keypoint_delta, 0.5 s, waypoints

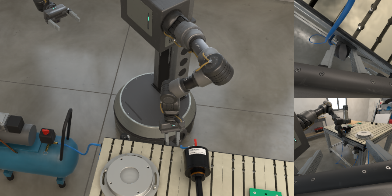R -361 1230 1478, 71 7 -70, -69 -13 -71, 110. L 141 1526 994, 7 90 -44, -97 -5 -24, 38. Camera 2277, 1 77 64, 100 -2 0

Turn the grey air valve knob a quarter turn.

R500500500499500500499500500 L500505499536501508463498490
